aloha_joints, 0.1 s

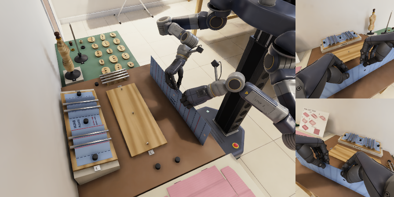R joints 40 72 -88 124 38 -68 89, 425 8 139, 4 48 -88, 99 10 10, 0, tips 15 40 124, 21 51 126, 5 52 125, -12 51 120, -28 49 110. L joints 66 63 -87 130 47 -64 66, 421 88 134, 5 -47 -88, -99 7 -10, 0, tips 15 -39 125, 21 -53 126, 4 -53 125, -13 -51 122, -28 -53 109. Torso joints 492. Base. Camera 812 565 790, -26 -62 -74, -92 39 -1
[1.143, 1.108, -1.525, 2.263, 0.829, -1.108, 1.153, 0.00, 0.015, -0.039, 0.125, 0.021, -0.053, 0.126, 0.004, -0.053, 0.125, -0.013, -0.051, 0.122, -0.028, -0.053, 0.109, 0.699, 1.253, -1.540, 2.172, 0.659, -1.182, 1.550, 0.00, 0.015, 0.040, 0.124, 0.021, 0.051, 0.126, 0.005, 0.052, 0.125, -0.012, 0.051, 0.120, -0.028, 0.049, 0.110, 0.492, 0.000, 0.000, 0.000]

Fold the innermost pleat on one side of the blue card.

[1.137, 1.108, -1.522, 2.252, 0.831, -1.104, 1.148, 0.00, 0.019, -0.070, 0.108, 0.019, -0.033, 0.117, 0.004, -0.047, 0.121, -0.012, -0.046, 0.121, -0.027, -0.049, 0.109, 0.734, 1.266, -1.541, 2.145, 0.741, -1.091, 1.438, 0.00, 0.017, 0.069, 0.109, 0.018, 0.023, 0.109, 0.005, 0.051, 0.124, -0.012, 0.049, 0.119, -0.026, 0.046, 0.109, 0.492, 0.000, 0.000, 0.000]
